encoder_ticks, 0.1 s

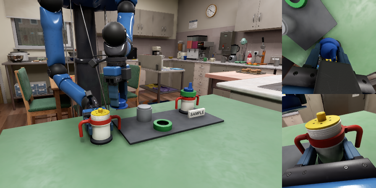R joints -18 -8 82 -107 -25 -68, 564 -153 46, 98 -11 -14, -11 -99 0, 65. L joints -32 47 56 -2 -103 64, 599 -93 152, 1 4 -100, 54 -84 -3, 47. Torso joints 723. Camera 1127 -340 326, -81 52 -25, 54 84 1
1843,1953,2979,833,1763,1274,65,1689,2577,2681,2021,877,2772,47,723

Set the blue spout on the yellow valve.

1843,1954,2978,832,1763,1272,57,1662,2598,2663,2006,860,3028,43,723
